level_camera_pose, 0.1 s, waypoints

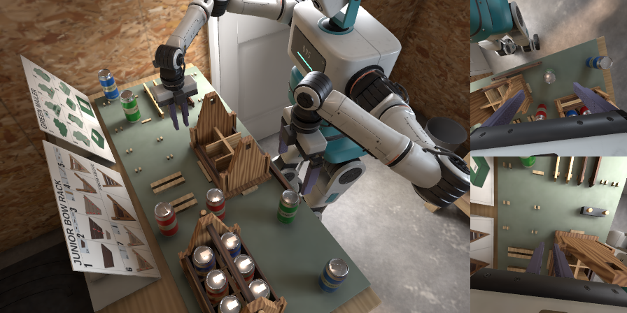R -180 801 782, 0 100 -1, 87 0 49, 24. L 154 691 513, 0 100 0, 32 0 -95, 128. Base. Camera 967, 0 78 62, 100 0 0
R455700446500600499587500549024 L539673378500600500532500405128 B500500500

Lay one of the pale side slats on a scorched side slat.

R443704467501600500587499549024
